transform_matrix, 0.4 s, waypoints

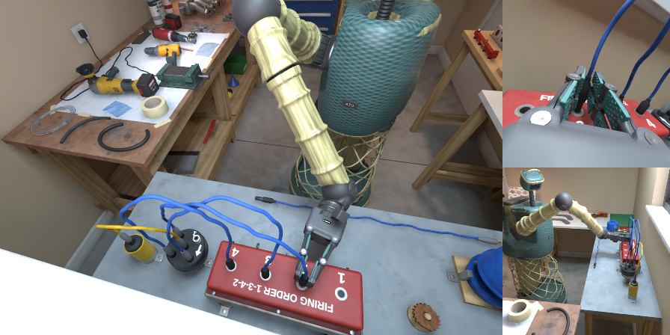R 896 99 1012, 100 3 1, 3 -100 0, 16. Base. Camera 1038 97 1536, -49 -37 -79, -52 85 -8
matrix: -0.007 0.031 1.000 0.896 -0.001 -1.000 0.031 0.099 1.000 -0.001 0.007 1.012; gripper: 0.016
base: 0.000 0.000 0.000

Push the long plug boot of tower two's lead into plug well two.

matrix: -0.005 0.030 1.000 0.895 0.000 -1.000 0.030 0.099 1.000 0.000 0.005 0.994; gripper: 0.000
